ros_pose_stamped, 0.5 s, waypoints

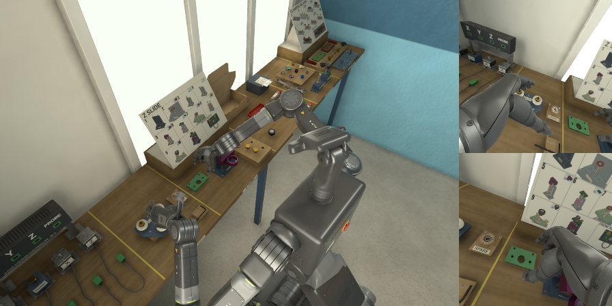R 544 44 112, 0 31 -95, 100 1 0, 50, tips 15 2 125, 15 91 125, 6 44 75, -10 40 66, -22 39 59. L 441 303 214, 49 -59 -64, -77 -64 0, 96, tips 15 12 123, 21 -106 124, 4 -106 125, -13 -107 122, -28 -104 102. Base. Camera -135 555 1145, 47 -48 -74, -73 -68 -2
right_pose: {position: {x: 0.5444, y: 0.0445, z: 0.1118}, orientation: {x: -0.696, y: -0.701, z: -0.109, w: 0.111}}
right_gripper: {position: 0.0502}
right_thumb: {thumb_x: 0.0153, thumb_y: 0.0023, thumb_z: 0.1247}
right_index: {index_x: 0.0153, index_y: 0.0912, index_z: 0.1253}
right_middle: {middle_x: 0.0058, middle_y: 0.0439, middle_z: 0.0746}
right_ring: {ring_x: -0.0096, ring_y: 0.0404, ring_z: 0.0657}
right_little: {little_x: -0.0216, little_y: 0.0386, little_z: 0.0595}
left_pose: {position: {x: 0.4407, y: 0.3032, z: 0.2137}, orientation: {x: 0.822, y: -0.383, z: 0.382, w: 0.180}}
left_gripper: {position: 0.0960}
left_thumb: {thumb_x: 0.0150, thumb_y: 0.0120, thumb_z: 0.1231}
left_index: {index_x: 0.0211, index_y: -0.1057, index_z: 0.1242}
left_middle: {middle_x: 0.0040, middle_y: -0.1062, middle_z: 0.1253}
left_ring: {ring_x: -0.0126, ring_y: -0.1069, ring_z: 0.1215}
left_little: {little_x: -0.0282, little_y: -0.1044, little_z: 0.1022}
base: {forward: 0.0000, left: 0.0000, turn_left: 0.000}

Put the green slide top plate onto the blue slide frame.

right_pose: {position: {x: 0.5623, y: 0.0602, z: 0.0524}, orientation: {x: -0.658, y: -0.736, z: -0.104, w: 0.116}}
right_gripper: {position: 0.0504}
right_thumb: {thumb_x: 0.0152, thumb_y: 0.0023, thumb_z: 0.1247}
right_index: {index_x: 0.0153, index_y: 0.0913, index_z: 0.1252}
right_middle: {middle_x: 0.0056, middle_y: 0.0440, middle_z: 0.0740}
right_ring: {ring_x: -0.0097, ring_y: 0.0400, ring_z: 0.0657}
right_little: {little_x: -0.0215, little_y: 0.0385, little_z: 0.0594}
left_pose: {position: {x: 0.4409, y: 0.3033, z: 0.2134}, orientation: {x: 0.821, y: -0.383, z: 0.382, w: 0.180}}
base: {forward: 0.0001, left: 0.0001, turn_left: 0.000}
